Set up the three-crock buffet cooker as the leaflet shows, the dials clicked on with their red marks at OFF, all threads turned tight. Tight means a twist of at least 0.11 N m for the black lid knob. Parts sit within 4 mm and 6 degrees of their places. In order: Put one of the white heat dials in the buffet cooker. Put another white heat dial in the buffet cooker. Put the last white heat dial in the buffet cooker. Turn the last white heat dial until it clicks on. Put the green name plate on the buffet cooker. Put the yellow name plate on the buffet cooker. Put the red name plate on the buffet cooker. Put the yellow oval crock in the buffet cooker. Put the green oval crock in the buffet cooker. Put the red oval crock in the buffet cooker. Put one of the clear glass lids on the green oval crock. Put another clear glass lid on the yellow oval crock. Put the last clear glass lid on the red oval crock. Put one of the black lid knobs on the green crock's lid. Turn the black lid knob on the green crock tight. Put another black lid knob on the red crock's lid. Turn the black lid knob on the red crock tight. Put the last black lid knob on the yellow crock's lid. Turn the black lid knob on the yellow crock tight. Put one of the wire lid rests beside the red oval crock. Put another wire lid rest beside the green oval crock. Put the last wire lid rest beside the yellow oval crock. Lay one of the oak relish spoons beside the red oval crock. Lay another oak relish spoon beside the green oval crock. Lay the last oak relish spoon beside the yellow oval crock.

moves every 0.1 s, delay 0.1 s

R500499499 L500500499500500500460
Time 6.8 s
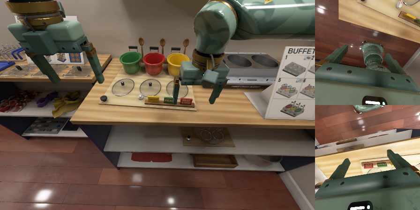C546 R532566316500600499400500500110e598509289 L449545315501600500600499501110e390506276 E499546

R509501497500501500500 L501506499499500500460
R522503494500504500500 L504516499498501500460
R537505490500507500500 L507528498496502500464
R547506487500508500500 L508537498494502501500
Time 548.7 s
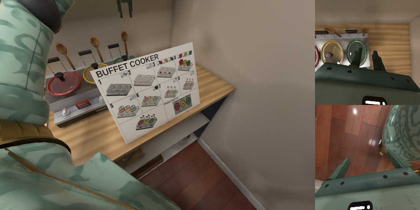C550 R570730189487597478414500551110e593606198 L468532408487588546596500527031e433515333 E530550

hold
hold
hold
hold
L497510504502500501500
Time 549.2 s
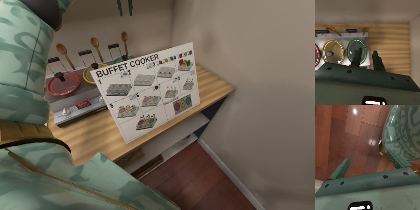C550 R570730189487597478414500551110e593606198 L468532408488588545596499527031e433514333 E530550

L493522509505500502500
L490533514508500503500
L488539516510500503500
L487544517511500503500
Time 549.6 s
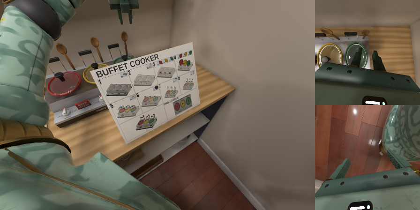C550 R570730189487597478414500551110e593606198 L465545413484582554596500528031e427523333 E530550

L487545517511500503500
L486546518511500503500
L487545517512501503500
L488539515511501503500e490517498
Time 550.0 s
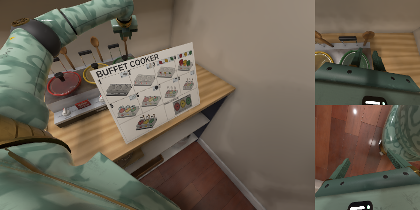C550 R570730189487597478414500551110e593606198 L459565421480572567596500528031e420534333 E530550

L490532512508500502500e494512498
L494522508506500501500
L497513505504501501500
L498506502
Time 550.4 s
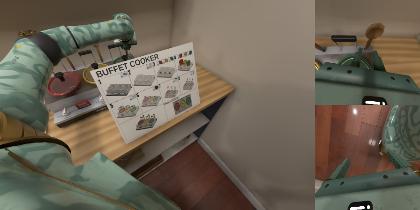C550 R570730189487597478414500551110e593606198 L456575425479565573596500528031e418538332 E530550

hold
hold
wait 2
L498502506500499499500
L496505512
